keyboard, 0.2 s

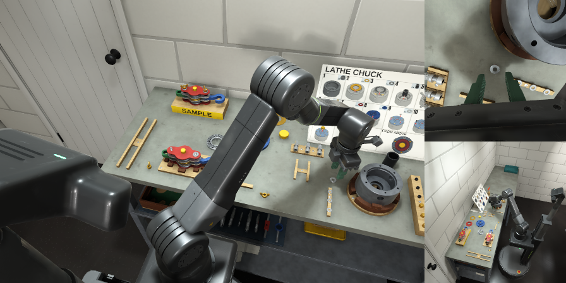R 374 863 610, 0 100 0, 14 0 -99, 35. Base. Camera 921, -5 75 67, 100 7 0

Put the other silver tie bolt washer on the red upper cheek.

> a1 f13
